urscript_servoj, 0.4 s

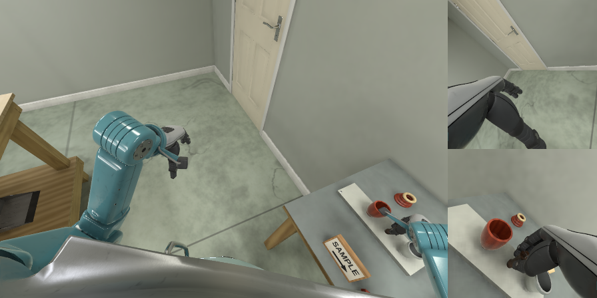R joints -15 30 14 101 -1 -65 59, 334 -527 52, 3 -4 -100, 55 -83 5, 5, tips 15 37 125, 25 58 126, 6 55 125. L joints 15 15 -19 143 5 -115 26, 368 180 268, 0 0 -100, -100 0 0, 96, tips 15 12 123, 21 -106 124, 4 -106 125. Torso joints 427. Base. Camera 107 12 676, 60 10 -80, 16 -99 0
servoj([-0.2673, 0.5212, 0.2389, 1.7698, -0.0161, -1.1327, 1.0265]) # right
rq_move(243) # right
set_thumb([0.015, 0.037, 0.125]) # right
set_index([0.025, 0.058, 0.126]) # right
set_middle([0.006, 0.055, 0.125]) # right
servoj([0.2666, 0.2568, -0.3366, 2.4986, 0.0885, -2.0068, 0.4506]) # left
rq_move(0) # left
set_thumb([0.015, 0.012, 0.123]) # left
set_index([0.021, -0.106, 0.124]) # left
set_middle([0.004, -0.106, 0.125]) # left
set_torso([0.427])
set_base([0.000, 0.000, 0.0000])

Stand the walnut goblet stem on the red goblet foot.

servoj([-0.1483, 0.6473, 0.2637, 1.7565, 0.1216, -1.2500, 0.9574]) # right
rq_move(255) # right
set_thumb([0.016, 0.046, 0.122]) # right
set_index([0.023, 0.051, 0.124]) # right
set_middle([0.006, 0.052, 0.123]) # right
servoj([0.2701, 0.2558, -0.3363, 2.4983, 0.0893, -2.0100, 0.4502]) # left
set_base([0.000, 0.000, -0.0002])
